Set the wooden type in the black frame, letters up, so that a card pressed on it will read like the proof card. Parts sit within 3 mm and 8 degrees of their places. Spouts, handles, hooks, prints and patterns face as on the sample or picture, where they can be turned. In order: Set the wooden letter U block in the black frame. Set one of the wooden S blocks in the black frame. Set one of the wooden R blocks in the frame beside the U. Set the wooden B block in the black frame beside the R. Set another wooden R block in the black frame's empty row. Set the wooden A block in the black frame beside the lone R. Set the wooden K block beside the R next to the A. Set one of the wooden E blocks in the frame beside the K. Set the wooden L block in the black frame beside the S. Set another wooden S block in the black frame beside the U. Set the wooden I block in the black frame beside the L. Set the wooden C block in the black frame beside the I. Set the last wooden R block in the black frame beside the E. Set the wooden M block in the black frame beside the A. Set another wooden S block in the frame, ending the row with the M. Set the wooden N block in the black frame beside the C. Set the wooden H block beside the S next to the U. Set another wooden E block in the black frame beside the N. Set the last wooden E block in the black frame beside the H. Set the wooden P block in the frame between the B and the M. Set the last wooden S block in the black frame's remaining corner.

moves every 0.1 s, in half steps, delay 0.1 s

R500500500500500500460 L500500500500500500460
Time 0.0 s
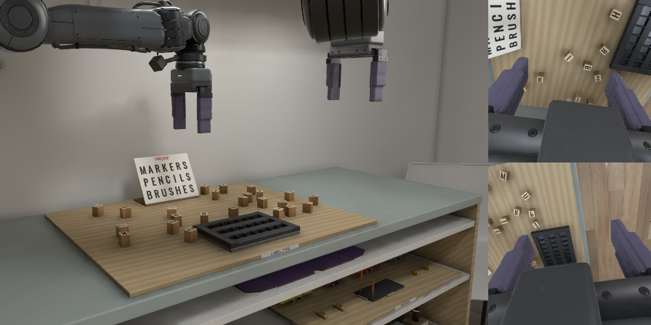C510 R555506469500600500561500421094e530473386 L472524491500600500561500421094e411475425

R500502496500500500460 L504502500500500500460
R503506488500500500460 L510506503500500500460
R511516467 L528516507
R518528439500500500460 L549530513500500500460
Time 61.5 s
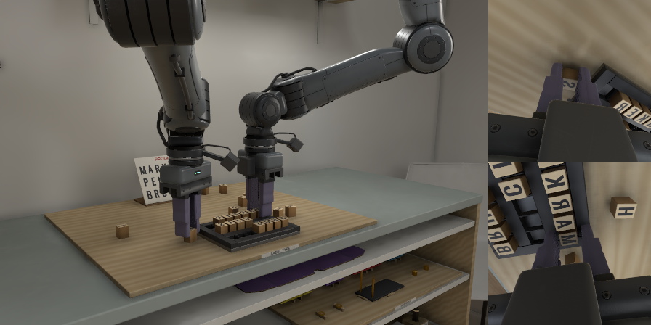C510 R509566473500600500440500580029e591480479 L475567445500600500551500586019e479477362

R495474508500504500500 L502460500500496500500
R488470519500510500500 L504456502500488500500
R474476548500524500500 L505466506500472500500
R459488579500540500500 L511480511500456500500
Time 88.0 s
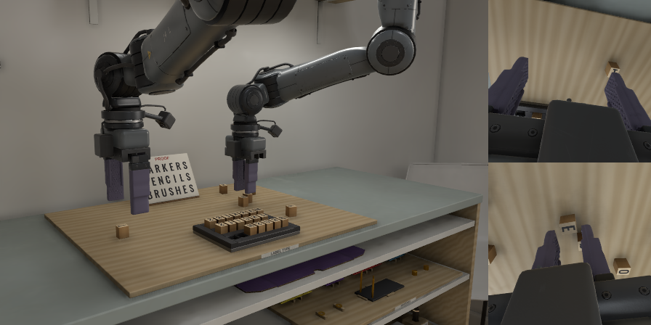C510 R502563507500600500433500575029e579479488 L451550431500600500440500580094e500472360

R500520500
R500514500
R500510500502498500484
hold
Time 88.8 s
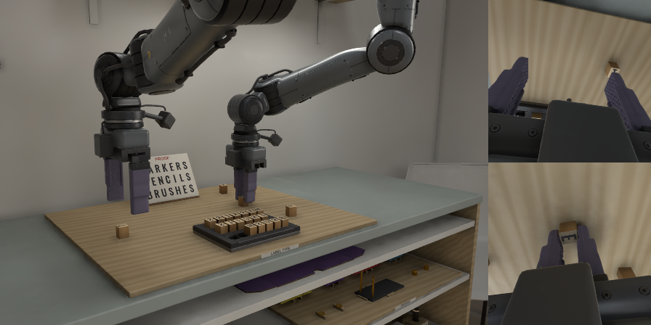C510 R502568507500600500433500574019e579479490 L451550431500600500440500580094e500472360

R500498500
R500486500
R500472498500502500490
R499460494500508500500
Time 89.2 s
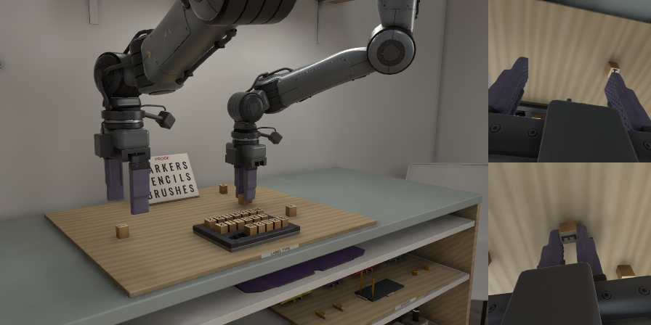C510 R502566507500600500433500574019e579479490 L451550431500600500440500580094e500472360

R499456484500520500500
R499466466500548500500
R498482448500574498500
R498492434500592498500
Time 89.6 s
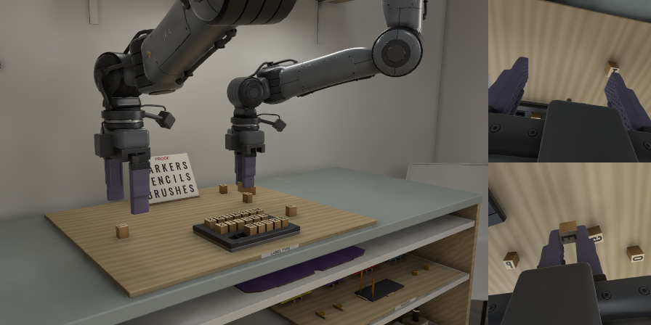C510 R502558502500600500455500589019e580481480 L451550431500600500439500580094e500472360

R496498427500600500500
R496500425500604502500
R496500427500604500500
R496500427500604500500
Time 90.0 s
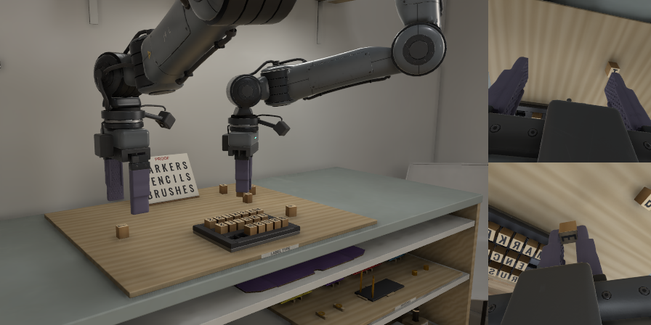C510 R501557486500600500530500595019e585482468 L451550431500600500439500580094e500472360

R496500425502604500500
R498502428502604500500
R498502428500604502500
R496500427500606502500
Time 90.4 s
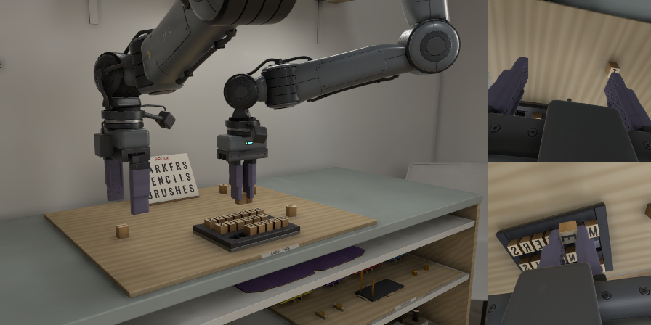C510 R500557469500600500589500545019e588481465 L451550431500600500439500580094e500472360

R496500425500606500500
R496500427500604500500
R496502427500602500500
R498504432500596500500e474502472
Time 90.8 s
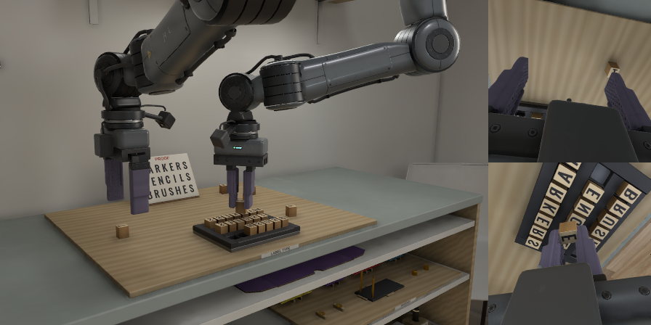C510 R499557453500600500594500467019e586481461 L451550431500600500439500580094e500472360

R497504442500586500500e476500470
R499502462500558500500
R500502480500530500500
R499502494500512500500
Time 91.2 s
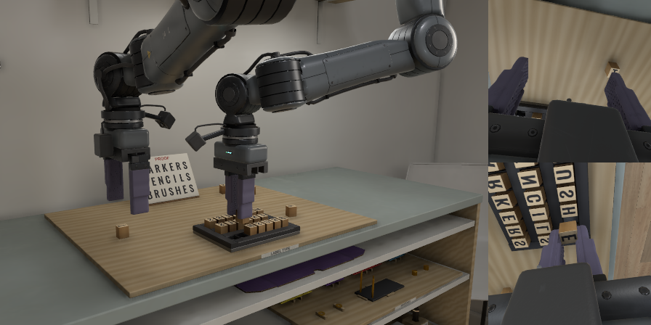C510 R499558442500600500564500423019e581481455 L451550431500600500440500580094e500472360

hold
hold
R502500500500500500500
R502502500
R500514500
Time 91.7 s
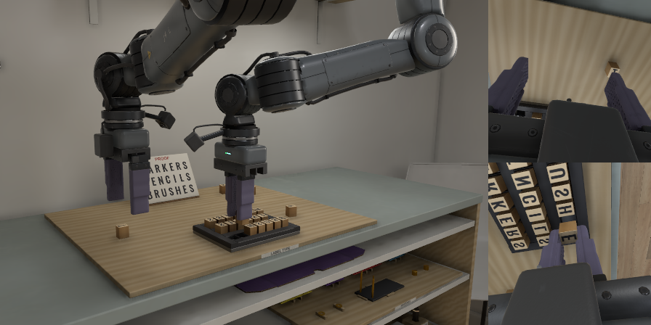C510 R499558441500600500561500421019e581481453 L451550431500600500440500580094e500472360

R500526500
R500530500
R500530500
R500522500
